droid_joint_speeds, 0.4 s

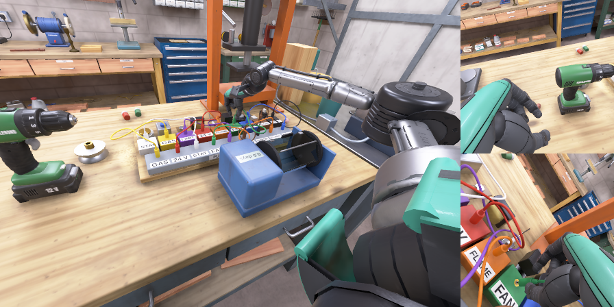R joints 116 73 -111 80 84 -46 1, 607 -500 94, 10 -19 -98, 99 11 9, 9, tips 15 29 124, 15 64 125, 6 44 74, -10 40 66, -22 39 60. L joints 120 70 -88 93 110 -69 30, 536 265 286, -6 -48 -88, -99 10 1, 10, tips 15 -28 125, 15 -65 126, 7 -43 74, -10 -40 66, -22 -39 59. Torso joints 246. Base. Head -39 33. Camera 123 -57 410, 58 -54 -61, -63 -77 8

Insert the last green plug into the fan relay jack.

[0.00, 0.01, 0.00, 0.01, -0.01, 0.00, 0.00, 0.90, 0.000, 0.000, 0.000, 0.000, 0.000, 0.000, 0.000, 0.000, 0.000, 0.000, 0.000, 0.000, 0.000, 0.000, 0.000, 0.00, 0.00, 0.00, 0.00, 0.00, 0.00, 0.00, 0.90, 0.000, 0.000, 0.000, 0.000, 0.000, 0.000, 0.000, 0.000, 0.000, 0.000, 0.000, 0.000, 0.000, 0.000, 0.000, 0.000, 0.000, 0.000, 0.000, 0.00, 0.00]
